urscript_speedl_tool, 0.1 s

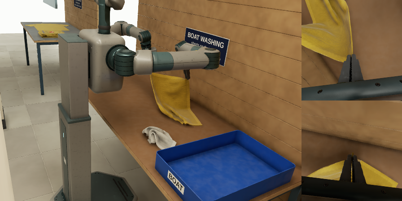R 301 571 1768, 30 86 40, 60 16 -78, 4. L 38 567 1825, 20 96 19, -95 24 -19, 2. Base. Camera 1611, 3 40 92, 100 -8 0

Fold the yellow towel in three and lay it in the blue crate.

speedl(in_tool([0.006, 0.080, -0.145, -0.07, 0.11, 0.29]), a=5) # right
rq_move(255) # right
speedl(in_tool([0.016, -0.052, -0.110, 0.18, -0.05, 0.18]), a=5) # left
rq_move(255) # left
set_base([0.000, 0.000, 0.00])
